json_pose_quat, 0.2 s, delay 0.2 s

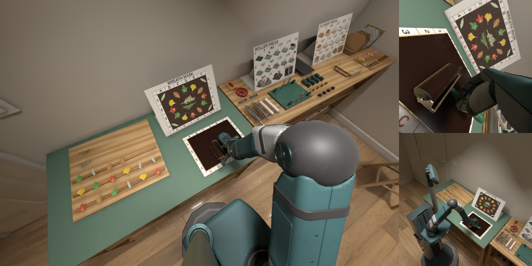R 293 447 58, 35 -1 -94, 4 100 0, 10, tips 16 33 124, 25 57 125, 7 58 125. Base. Head 58 60. Camera -25 230 788, 27 42 -87, 85 -53 0
{"arm": {"position": [0.293, 0.447, 0.058], "rotation": [0.179, 0.018, 0.984, -0.002], "gripper": 0.010, "thumb": [0.016, 0.033, 0.124], "index": [0.025, 0.057, 0.125], "middle": [0.007, 0.058, 0.125]}, "base": [0.000, 0.000, 0.000], "head": [1.012, 1.047]}

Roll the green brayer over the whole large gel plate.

{"arm": {"position": [0.437, 0.441, 0.072], "rotation": [0.299, 0.016, 0.954, -0.005], "gripper": 0.000, "thumb": [0.018, 0.055, 0.116], "index": [0.022, 0.048, 0.122], "middle": [0.006, 0.048, 0.120]}, "head": [1.010, 1.047]}
